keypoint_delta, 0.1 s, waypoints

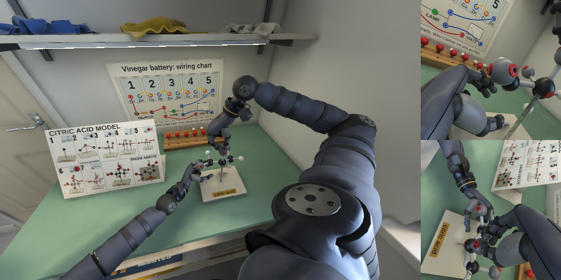R 43 347 399, 23 97 2, -97 23 2, 4, tips 15 37 124, 23 56 125, 7 57 126, -10 41 66, -21 39 60. L -9 501 414, 89 27 37, 29 30 -91, 37, tips 15 -21 124, 24 -73 125, 6 -73 126, -10 -40 66, -22 -39 60. Base. Head -42 38. Camera 583, 0 62 78, 100 0 0

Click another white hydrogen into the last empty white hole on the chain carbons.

R499500500506499500498501500t500500501i500500500m500500500r500500500l500501500 L481494492502501496499499504t500499500i500500500m500500500r500500500l500500500 B500500500 E505500
